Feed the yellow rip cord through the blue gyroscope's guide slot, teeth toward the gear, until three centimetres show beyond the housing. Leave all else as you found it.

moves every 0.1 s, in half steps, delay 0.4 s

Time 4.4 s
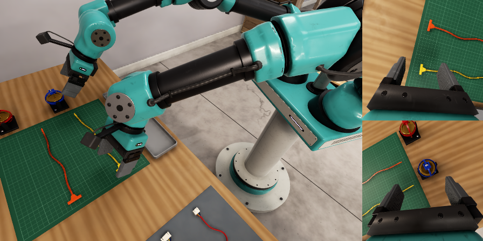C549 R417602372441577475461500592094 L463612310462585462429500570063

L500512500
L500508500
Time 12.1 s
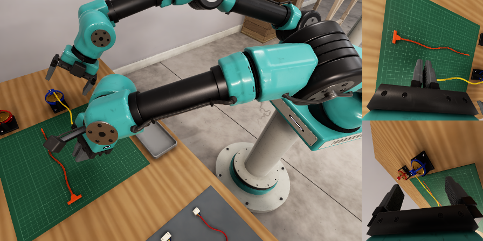C549 R417602372441577475576563514094 L443610315447583480437478575006

hold
L503500505
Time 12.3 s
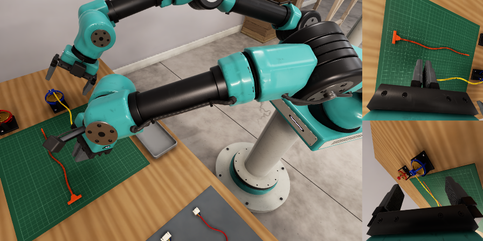C549 R417602372441577475576563514094 L443610315447583480437478575006

L503500505
L501500504
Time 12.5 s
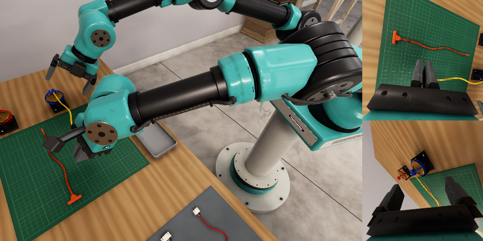C549 R417602372441577475576563514094 L443610315447583480437478575006

L500500502
L497500504
